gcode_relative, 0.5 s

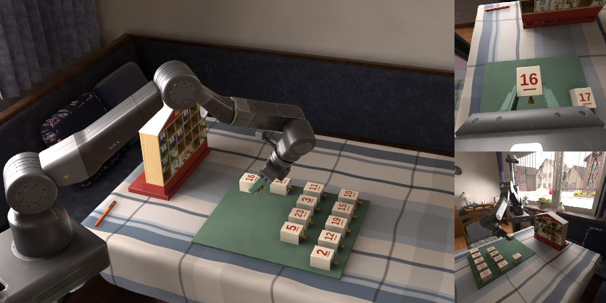R 628 -234 123, -21 54 -81, 94 35 0, 45. Base. Camera -463 -1225 1134, 60 61 -52, 69 -72 -5

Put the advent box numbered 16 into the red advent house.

G91 G1 X43.4 Y110.6 Z1.3 A0.0 B0.0 C0.0 S41.0
